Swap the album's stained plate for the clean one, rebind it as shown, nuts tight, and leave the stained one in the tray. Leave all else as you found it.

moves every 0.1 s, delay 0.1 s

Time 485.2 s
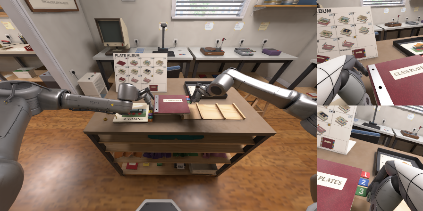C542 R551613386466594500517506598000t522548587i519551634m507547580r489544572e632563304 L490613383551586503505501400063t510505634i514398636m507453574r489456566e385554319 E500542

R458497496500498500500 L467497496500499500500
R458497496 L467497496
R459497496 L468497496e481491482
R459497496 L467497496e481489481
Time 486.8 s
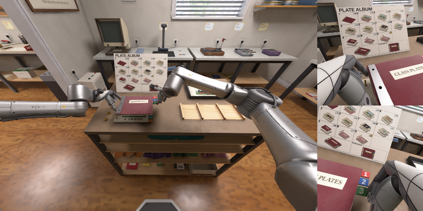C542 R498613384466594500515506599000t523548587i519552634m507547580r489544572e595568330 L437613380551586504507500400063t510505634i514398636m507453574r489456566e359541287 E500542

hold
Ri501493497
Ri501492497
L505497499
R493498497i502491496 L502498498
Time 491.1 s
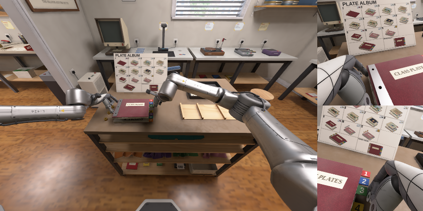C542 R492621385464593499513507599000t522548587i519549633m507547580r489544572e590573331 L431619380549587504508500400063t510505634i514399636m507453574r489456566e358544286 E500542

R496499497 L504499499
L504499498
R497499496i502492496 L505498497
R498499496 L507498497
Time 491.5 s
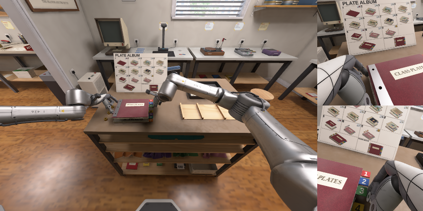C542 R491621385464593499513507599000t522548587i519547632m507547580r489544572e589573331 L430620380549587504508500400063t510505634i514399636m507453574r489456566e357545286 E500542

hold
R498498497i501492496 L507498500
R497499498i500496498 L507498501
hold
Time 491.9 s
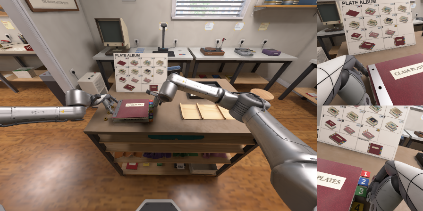C542 R492622385464593499513507599000t522548587i521541630m507547580r489544572e590574331 L430620380549587504508500400063t510505634i514399636m507453574r489456566e357545286 E500542

R496499498 L505497500
R496499498 L504497499
R495499497 L504498498
R496499496
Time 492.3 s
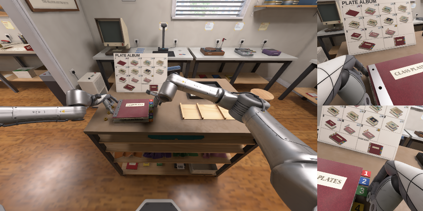C542 R492622385464593499513507599000t522548587i520543630m507547580r489544572e590574331 L430620380549587504508500400063t510505634i514399636m507453574r489456566e357545286 E500542

R498499496 L506498498
L507498498
R499499497 L507498499
R498499498
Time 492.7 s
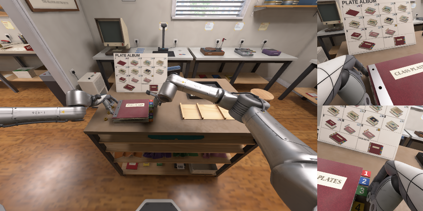C542 R492622385464593499513507599000t522548587i520543630m507547580r489544572e590574331 L430621380549587504508500400063t510505634i514399636m507453574r489456566e357546286 E500542

R497499499 L506497501
Ri501496498 L505498501
R496498498 L504498500
R496499496 L504498498
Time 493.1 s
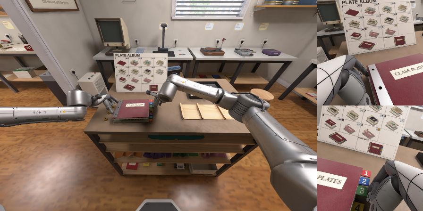C542 R492623385464593499513507599000t522548587i520543630m507547580r489544572e590574331 L430621381549587504508500400063t509505634i514399636m507453574r489456566e358546286 E500542

L504498497
R497499496 L506498497
R498499496
R499499497 L507498499
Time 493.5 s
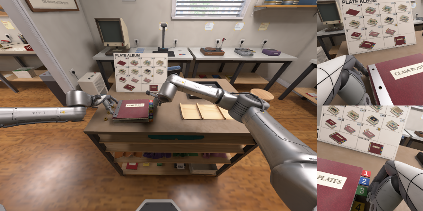C542 R491623385464593499513507599000t522548587i520543630m507547580r489544572e590574331 L430621380549587504508500400062t510505634i514399636m507453574r489456566e357546286 E500542

L507498500
R498498499 L506499500
R497499499 L505499500
R496499499
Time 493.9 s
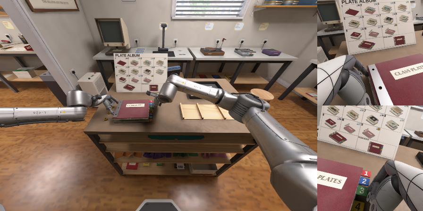C542 R492623385464593499513507599000t522548587i520543630m507547580r489544572e590574331 L430621380549587504508500400063t509505634i514399636m507453574r489456566e358546286 E500542

R495499498 L504499499
R496499496 L504499498
L505499497
R498499496 L506499498
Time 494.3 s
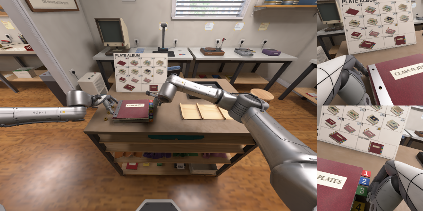C542 R491623385464593499513507599000t522548587i520543630m507547580r489544572e589574331 L430622380549587504508500400063t509505634i514399636m507453574r489456566e357546286 E500542

L507500498
R498499498 L507500499
L506501499
hold
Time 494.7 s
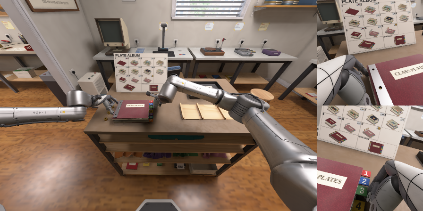C542 R492624385464593499513507599000t522548587i520543630m507547580r489544572e590575331 L430622380549587504508500400063t510505634i514399636m507453574r489456566e358546286 E500542

R497498498
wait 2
R498498498 L506501499
R499499498
L505502499
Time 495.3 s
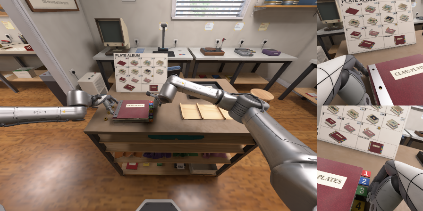C542 R492624385464593499513507599000t522548587i520543630m507547580r489544572e590575331 L430622380549587503508499400063t509505634i514399636m507453574r489456566e358546287 E500542

R498499499 L504502500
R497499499
L503503499
R498499497i500497499 L502503498
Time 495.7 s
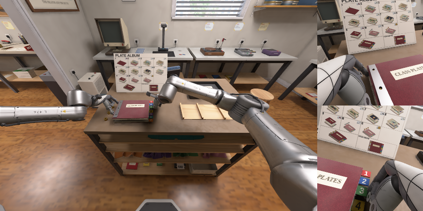C542 R492625385464593499513507599000t522548587i520543630m507547580r489544572e589575331 L430622381549587503508499400063t509506634i515399636m507453574r489456566e358546287 E500542

L503503497
R500499497 L504504497
R500499498
R500499499 L504505499
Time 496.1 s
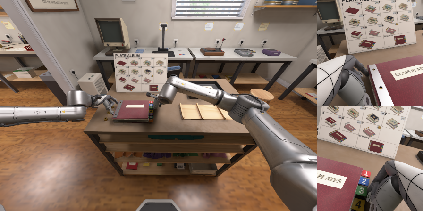C542 R492625385464593498513507599000t522548587i520544631m507547580r489544572e590575331 L430622380549587503508499400062t510505634i515399636m507453574r489456566e358546287 E500542

R499499500i500497498
R499500500 L503506499
R500501500i499498499 L503507499
R501501499 L502508499t500498500i501498500m500500501r500500501
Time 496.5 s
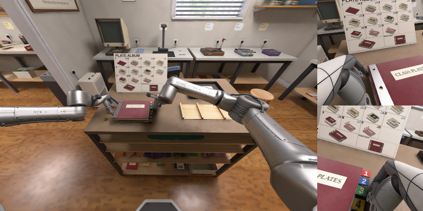C542 R492626385464593498513507599000t522548587i520543631m507547580r489544572e590576331 L430622381549587503508499400063t509505634i515399636m507453574r489456566e358546287 E500542

R502500499 L500509499t500502500i501492499m500500504r500501504
R503500500 L499509499t499505499i501489498m500500506r500501505
R503500500i499498499 L499509499i500489498
R504500499 L498503499t499504499r500500502
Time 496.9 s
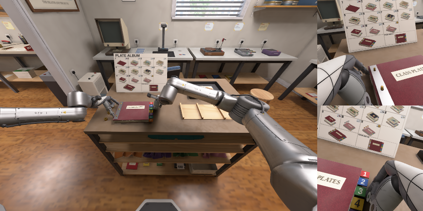C542 R493626385464593498513507599000t522548587i520544631m507547580r489544572e590576330 L429624381549587503508499400071t509509633i516391635m507453579r489457570e358546287 E500542

R506498498i499500499 L496498498
R507498498i498503501 L495498497t500501500
R507499499i498507503 L496498499t500499500i500499500
L497499500
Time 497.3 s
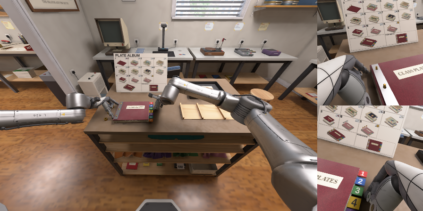C542 R494626385464593499513506599000t522548587i520545632m507547580r489544572e592576330 L427625380549587504508500400074t509511633i516389635m507453580r489457571e357548285 E500542

Ri499505502
hold
Ri499505502
hold
Ri499505502
L503499499
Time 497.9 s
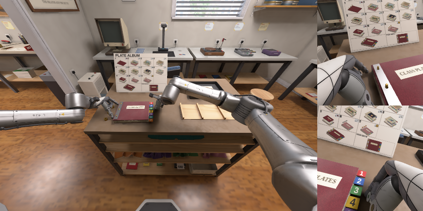C542 R495626385464593498513507599000t522548587i519549634m507547580r489544572e593576329 L427625380549587504509500400074t509510633i516388634m507453580r489457571e357548285 E500542

Ri499505502
Ri499506502 L503499499
hold
Ri499505502
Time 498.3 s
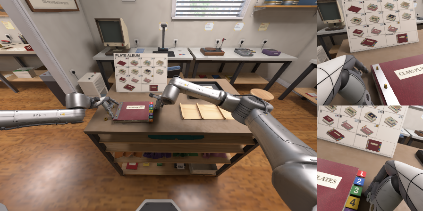C542 R495626385464593498513507599000t522548587i519550634m507547580r489544572e593576329 L427625380549587504508500400074t509510633i516388634m507453580r489457571e357548285 E500542

Ri499506502
R501495499 L501496499
R501485499 L501491499e502490503
R501475499i500502500 L501486499
R501471499i500497499e500488503 L501482498
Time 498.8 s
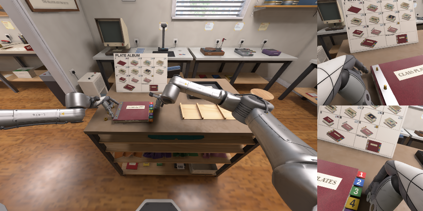C542 R495624385464593498513507599000t522548587i518555636m507547580r489544572e593574329 L428624380549587504508500400074t509510633i516388634m507453580r489457571e357547285 E500542

R500476498502495499500e501491502 L501481498500501503500
R497485498504487497500i501496499e501494501 L501480500500501508500
R493492498506480496500i500498500 L502481502500502512500
R488496496507476495500 L501483503499502515500
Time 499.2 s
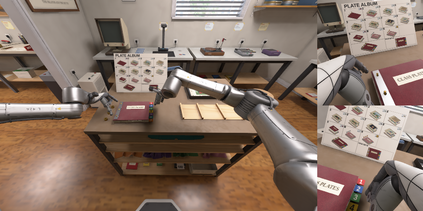C542 R495615385466594498505504600000t522548587i518552635m507547580r489544572e594570331 L427616380545589504508501400074t509510633i516388634m507453580r489457571e358540285 E500542

R482497494507475495500 L500484504499503517500
R476497492507474495500 L497483505499503518500
R471497490507474495500 L496484507499502517500
R467497489508474495500 L495486508499502517500
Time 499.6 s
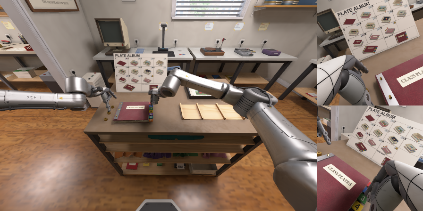C542 R487614383474597497470495595000t522548587i519550634m507547580r489544572e591568332 L425610382524597502504501400074t509510633i516388634m507453580r489457571e361532289 E500542

R468499489507477496500 L496488509499502516500
R473498490505482497500 L496490508499502513500
R482499492503488498500 L498493505500501509500
hold
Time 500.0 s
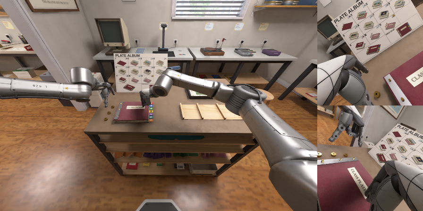C542 R475613379482598499440490580000t522548587i519550634m507547580r489544572e583566334 L422606386503600500501500400074t509510633i516388634m507453580r489457571e366527295 E500542

R499499498
hold
hold
hold
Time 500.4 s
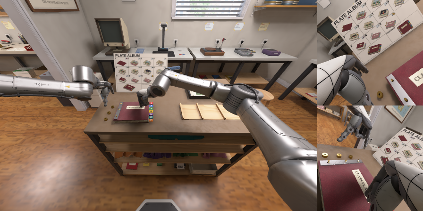C542 R473613378483598499437489577000t522548587i519550634m507547580r489544572e582566335 L422605387500600500501500400074t509510633i516388634m507453580r489457571e367526295 E500542

hold
R502499498
R503499498500499500500
hold
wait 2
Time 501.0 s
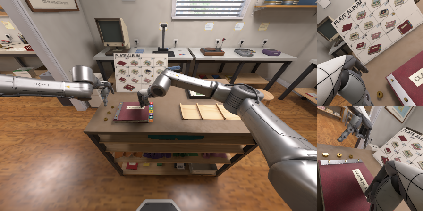C542 R473613378483598499436489576000t522548587i519550634m507547580r489544572e582566335 L422605387500600500501500400074t509510633i516388634m507453580r489457571e367526295 E500542

Li501500500m500500501
Li503500500m500499510
Li506500500m499491531
Li507499500m499462549
Li506499500m501437543
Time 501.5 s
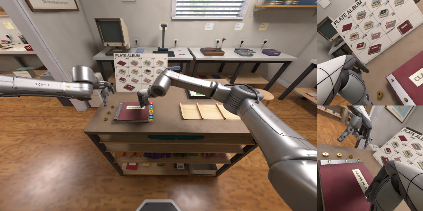C542 R473613378483598499436489576000t522548587i519550634m507547580r489544572e582566335 L422605387500600500501500400075t509510633i521388634m506450601r489457571e367526295 E500542

Lm501451523
Lm501471504
Lm500489500
hold
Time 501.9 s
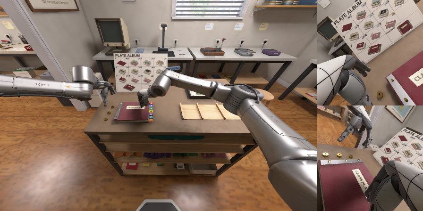C542 R473613378483598499436489576000t522548587i519550634m507547580r489544572e582566335 L422605387500600500501500400103t509509633i525387634m507393635r489457571e367526295 E500542

L501499499500501500500
L500500500499504500500
L499502502498508500500m500499500e500508503
L498503504498513500500e496517501
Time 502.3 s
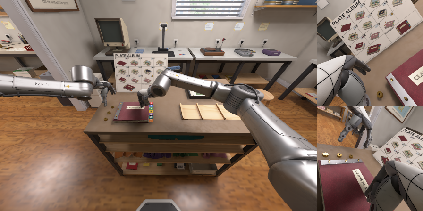C542 R473613378483598499436489576000t522548587i519550634m507547580r489544572e582566335 L422606387500600499497499400104t509510633i525387634m507388635r489457571e367526295 E500542

L496504505499516500500e494523500
L494503506501517500500e493523498
L493502506502516500500e494522498
L494500504502512499500e495516497
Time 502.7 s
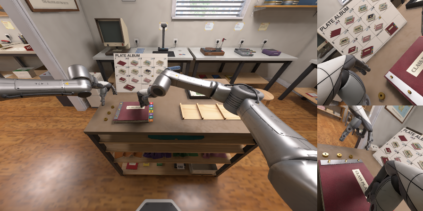C542 R473614378483599499436489576000t522548587i519550634m507547580r489544572e582566334 L419608389499600498475498403104t509510633i525387634m507387635r489457571e364534294 E500542

L497499502502507499500e498508499
L499499500
hold
hold
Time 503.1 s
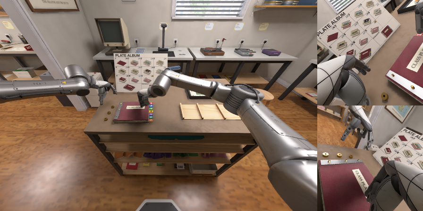C542 R473613378483598499436489576000t522548587i519550634m507547580r489544572e582566335 L418608391500600500466500406104t509510633i525387634m507387635r489457571e363537293 E500542

hold
R501505498 L501503499t501494501i500506501m500503500
R501510498 L501508499t501491501i500510501m500506500
R501512499 L501512499t502488501i500512501m500509500
R501511499 L501514499t502489500i501511500m500511500
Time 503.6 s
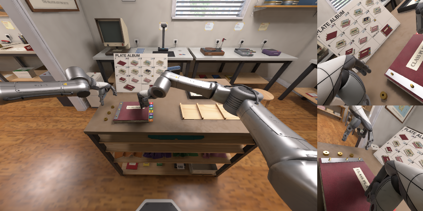C542 R473616378483598499436489576000t522548587i519550634m507547580r489544572e582567334 L418610391500600500466500406094t510503634i525395635m506391635r489457571e363538293 E500542

R501508499 L501515499t502489500i501511500m500511500
R501506499 L501515498t502489500i500511500m500511500
R501505499 L501512498t502489500i500511500m500511500
R501506498 L501510499t502489500i500511500m500511500
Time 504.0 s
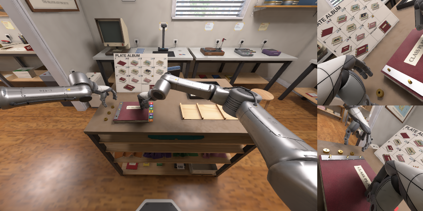C542 R473619378482598499436489576000t522548587i519550634m507547580r489544572e582569334 L418617390500600500466500406066t512489634i526409635m506405635r489457571e363542294 E500542

Ri500503501 L501505500t502490500i500511500m500511500
Lt501491500i500511500m500511500
Lt501492500i500505500m500511500
Ri499504501 Lt500498500i500504500m500505500
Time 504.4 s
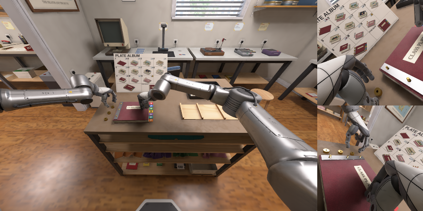C542 R473619378482598500436489576000t522548587i519550634m507547580r489544572e582569334 L418619391500600500466500406041t514478634i526423636m506419635r489457571e363544295 E500542

Lt500498500i500502500m500505500
R501506499 Lt500501500m500501500
L501502499
Ri499505502 L502509499m501500500
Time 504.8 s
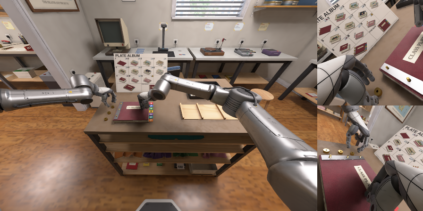C542 R473619378482598500436489576000t522547587i519549634m507547580r489544572e582569334 L418619391500600500466500406034t514475634i526425635m506424635r489457571e363544295 E500542

L502514499t500496499i500502499m500503499
Ri499506502 L502514499t500499500i499500500m500501500
Ri499506502 L501510499i500501500
Ri499507502 L501506499t500497500i500502500m500501500r500500499
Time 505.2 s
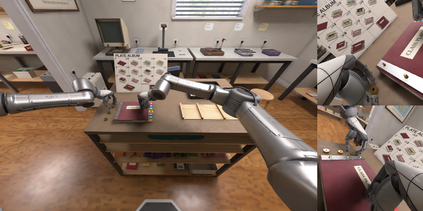C542 R473619378482598500436489576000t522548587i519550634m507547580r489544572e582569334 L418624391500600500466500406032t515474634i525426635m507426635r489457571e363547296 E500542

Lt500499500i500502500m500502500r500500501
Ri499507502 Lt501496500i500504500m500505500
Lt500497500i500504500r500500501
Ri498508502 Li500504500m500505500
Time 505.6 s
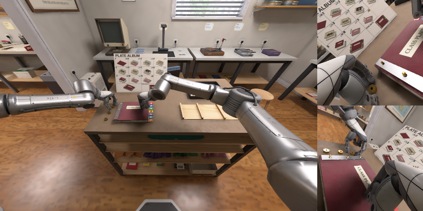C542 R473619378482598500436489576000t522548587i519550634m507547580r489544572e582569335 L418625391500600500466500406027t515472634i525429635m507429635r489457572e363548296 E500542

Lt500497500i500504500m500505500
Ri498509502 Lt500497500i500504500m500505500
Lt500497500i500504500m500505500
Lt500497500i500505500m500505500
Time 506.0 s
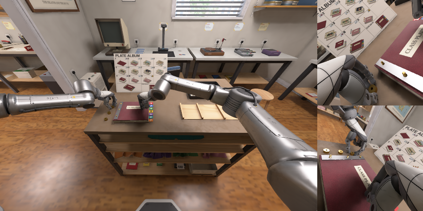C542 R473619378482598499436489576000t522547587i519550634m507547580r489544572e582569335 L418625391500600500466500406018t515468634i525434635m507435635r489457572e363548296 E500542

Ri498510503 Lt501497500i500504500m500505500
Lt500501500i500505500m500500499
Ri498510503 Lt500497500i500501500m500502499
Ri498510502 Lt501492498i499502499m500503498r500500498
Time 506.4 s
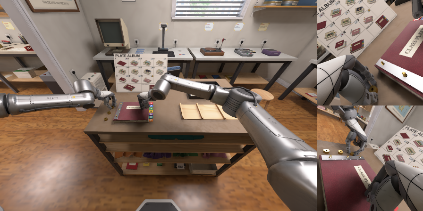C542 R473619378482598500436489576000t522548587i519551634m507547580r489544572e582569335 L418625391500600500466500406015t515469634i526438636m507437635r489457572e363548296 E500542

R501507499 Lt501490498m500504499r500500497
Lt501492498r500500497
Ri498511503 Lt501492498i499504499m500505499r500500497
Ri498512503 Lt501492498m500505498r500500497
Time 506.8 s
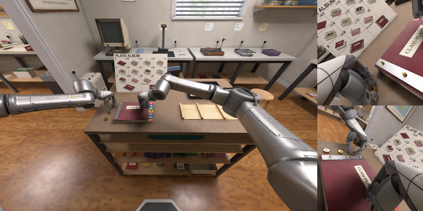C542 R473619378482598500436489576000t522548587i519551634m507547580r489544572e582569335 L418625391500600500466500406013t516466634i525437636m507438635r489457569e363548296 E500542

Lt501492498i500505498r500500497
hold
Lt501491498r500500497
Lt501490498i499504499
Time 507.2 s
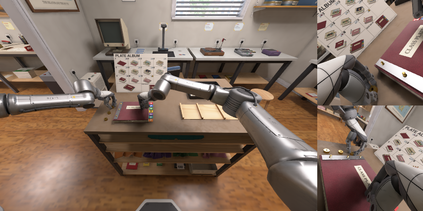C542 R473619378482598500436489576000t522548587i519551634m507547580r489544572e582569335 L418625391500600500466500406012t516467634i526438635m507438635r490457566e363548296 E500542

Lt501490497r500499497
L500500500t501490497m500505498r500499497
Lt501490497
Lt501490498r500499498
